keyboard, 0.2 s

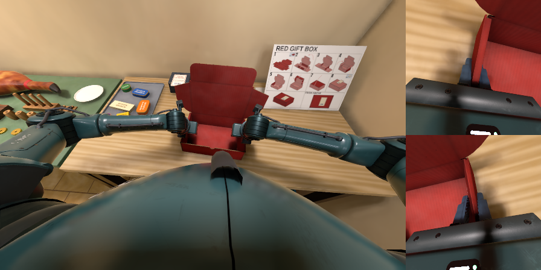R 173 487 352, 9 86 51, 99 0 -17, 17. L -69 507 394, 9 85 51, 99 0 -16, 9. Base. Head 7 55. Camera 533, 0 81 58, 100 0 0

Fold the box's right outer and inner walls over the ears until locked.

R> d2 f4 i1 x9 L> x1
